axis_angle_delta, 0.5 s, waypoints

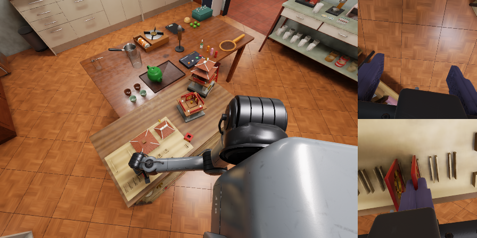R 397 -191 871, 0 0 -100, -65 -76 0, 4. L 320 480 1028, 0 0 -100, 0 -100 0, 94. Base. Head -80 60. Camera 172 -65 1773, 9 -49 -87, -98 -18 0

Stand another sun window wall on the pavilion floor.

right position: -0.3 -1.2 3.0; rotation: -0.98 -0.20 0.00 1.0; gripper: 0.0
base: 0.0 0.0 0.0
head: 0.1 0.0
